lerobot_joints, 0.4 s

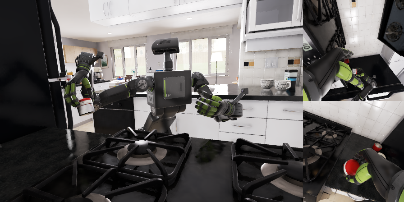R joints 8 74 43 104 60 -101 49, 386 -569 1064, 31 19 -93, 65 -76 6, 55, tips 15 12 124, 21 82 125, 4 82 125, -13 74 121, -28 78 109. L joints 48 2 -32 72 119 -46 42, 537 -125 1061, -42 -76 50, -81 56 18, 96, tips 15 12 123, 22 -105 124, 4 -107 126, -13 -107 121, -28 -104 102. Torso joints 321. Camera 1119 -566 1184, -92 36 -19, 37 93 -5
{"right_j1.pos": 7.8, "right_j2.pos": 73.5, "right_j3.pos": 43.1, "right_j4.pos": 104.5, "right_j5.pos": 60.1, "right_j6.pos": -101.0, "right_j7.pos": 48.5, "right_grip.pos": 57, "right_thumb_x.pos": 15.3, "right_thumb_y.pos": 12.5, "right_thumb_z.pos": 124.5, "right_index_x.pos": 20.6, "right_index_y.pos": 82.3, "right_index_z.pos": 125.3, "right_middle_x.pos": 4.0, "right_middle_y.pos": 82.4, "right_middle_z.pos": 125.4, "right_ring_x.pos": -12.8, "right_ring_y.pos": 74.2, "right_ring_z.pos": 121.0, "right_little_x.pos": -27.7, "right_little_y.pos": 77.8, "right_little_z.pos": 109.5, "left_j1.pos": 47.7, "left_j2.pos": 1.6, "left_j3.pos": -31.6, "left_j4.pos": 71.6, "left_j5.pos": 118.9, "left_j6.pos": -46.4, "left_j7.pos": 41.7, "left_grip.pos": 100, "left_thumb_x.pos": 14.9, "left_thumb_y.pos": 12.4, "left_thumb_z.pos": 122.9, "left_index_x.pos": 21.6, "left_index_y.pos": -105.3, "left_index_z.pos": 124.3, "left_middle_x.pos": 3.7, "left_middle_y.pos": -106.6, "left_middle_z.pos": 125.8, "left_ring_x.pos": -12.6, "left_ring_y.pos": -107.0, "left_ring_z.pos": 121.2, "left_little_x.pos": -27.8, "left_little_y.pos": -104.1, "left_little_z.pos": 102.2, "t1.pos": 320.7}

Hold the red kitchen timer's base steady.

{"right_j1.pos": 3.2, "right_j2.pos": 72.4, "right_j3.pos": 49.5, "right_j4.pos": 94.5, "right_j5.pos": 51.2, "right_j6.pos": -103.5, "right_j7.pos": 29.0, "right_grip.pos": 41, "right_thumb_x.pos": 17.9, "right_thumb_y.pos": 42.6, "right_thumb_z.pos": 118.4, "right_index_x.pos": 19.4, "right_index_y.pos": 63.9, "right_index_z.pos": 122.5, "right_middle_x.pos": 4.5, "right_middle_y.pos": 71.1, "right_middle_z.pos": 123.4, "right_ring_x.pos": -12.6, "right_ring_y.pos": 73.4, "right_ring_z.pos": 120.8, "right_little_x.pos": -27.7, "right_little_y.pos": 77.7, "right_little_z.pos": 109.5, "left_j1.pos": 47.7, "left_j2.pos": 1.6, "left_j3.pos": -31.5, "left_j4.pos": 71.6, "left_j5.pos": 118.9, "left_j6.pos": -46.4, "left_j7.pos": 41.7, "left_grip.pos": 100, "left_thumb_x.pos": 14.9, "left_thumb_y.pos": 12.4, "left_thumb_z.pos": 123.2, "left_index_x.pos": 21.5, "left_index_y.pos": -105.4, "left_index_z.pos": 124.8, "left_middle_x.pos": 3.8, "left_middle_y.pos": -106.9, "left_middle_z.pos": 125.7, "left_ring_x.pos": -12.6, "left_ring_y.pos": -107.2, "left_ring_z.pos": 121.2, "left_little_x.pos": -28.4, "left_little_y.pos": -103.8, "left_little_z.pos": 102.3, "t1.pos": 320.7}
